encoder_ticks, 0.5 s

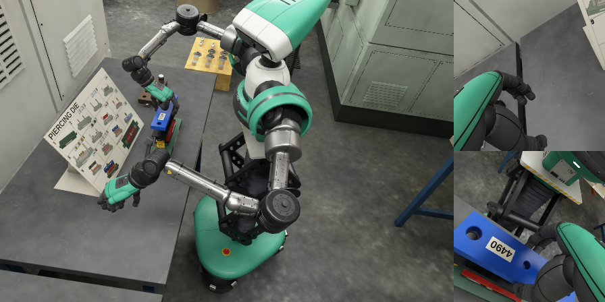R joints 105 37 -107 95 -46 92 68, 378 -109 1023, 0 1 -100, -96 27 0, 49, tips 15 17 124, 24 81 125, 6 82 125, -10 43 56, -22 42 51. L joints 38 74 -27 111 64 -69 29, 503 356 1045, 0 -1 -100, -100 0 0, 54, tips 15 -12 124, 24 -81 126, 6 -82 126, -10 -40 66, -21 -39 59. Torso joints 311. Base. Camera 371 937 1849, -18 -69 -70, -98 15 11
3243,2470,830,3124,1520,3095,2825,49,15,17,124,24,81,125,6,82,125,-10,43,56,-22,42,51,2480,2895,1744,3313,2773,1258,2382,54,15,-12,124,24,-81,126,6,-82,126,-10,-40,66,-21,-39,59,311,0,0,2048

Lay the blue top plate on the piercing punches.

3234,2469,826,3125,1513,3086,2821,34,19,61,108,22,57,120,5,59,119,-10,43,56,-21,42,51,2479,2896,1744,3313,2773,1259,2382,54,15,-11,125,24,-81,126,6,-82,126,-10,-40,66,-21,-39,59,312,0,0,2048
